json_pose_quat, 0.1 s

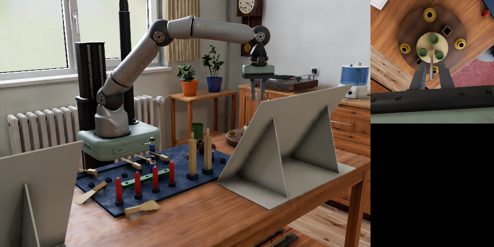R 558 347 179, 0 1 -100, -64 -77 -1, 22. Base. Camera 1387 -678 431, -75 61 -26, 63 77 -1
{"arm": {"position": [0.558, 0.347, 0.179], "rotation": [0.005, -0.940, 0.341, 0.001], "gripper": 0.022}, "base": [0.000, 0.000, 0.000]}

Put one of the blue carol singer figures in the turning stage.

{"arm": {"position": [0.558, 0.347, 0.199], "rotation": [0.005, -0.940, 0.341, 0.000]}}
